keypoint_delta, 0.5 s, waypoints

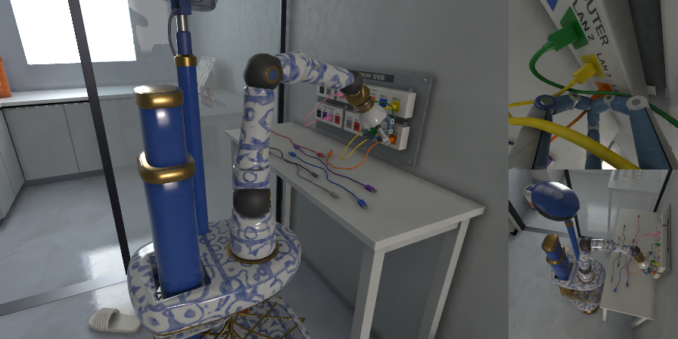R 446 327 1027, 61 78 15, 67 -41 -62, 1, tips 0 -10 133, 4 3 130, -9 5 133. Base. Camera 443, 0 39 92, 100 1 0

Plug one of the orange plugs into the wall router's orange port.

R510502504501499495495503501t500510494i493497495m512493491 B500500500
